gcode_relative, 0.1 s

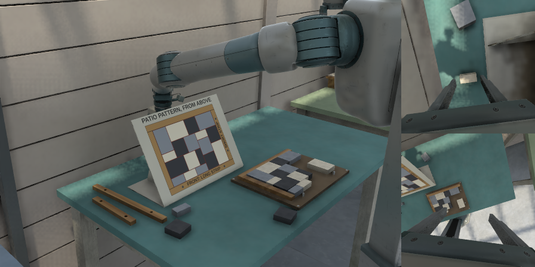R 498 -157 1359, 0 0 -100, 0 -100 0, 128. L 713 441 933, 0 0 -100, -88 -47 0, 73. Base. Camera -786 847 1628, 87 -32 -38, -35 -94 1

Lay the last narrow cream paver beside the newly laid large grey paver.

T2 G91 G1 X0.1 Y-0.3 Z-6.2
